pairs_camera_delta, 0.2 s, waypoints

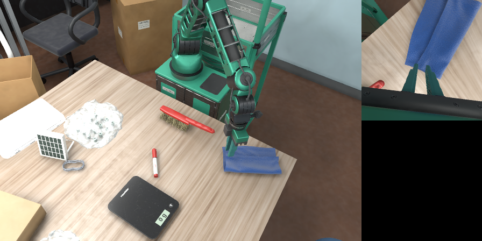R 205 127 1243, -5 67 74, 23 73 -65, 22. Camera 1046, 5 -67 -74

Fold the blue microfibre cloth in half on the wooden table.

position x=+22 y=-13 z=-18 rotation rx=-0.1 ry=+1.7 rz=+1.8
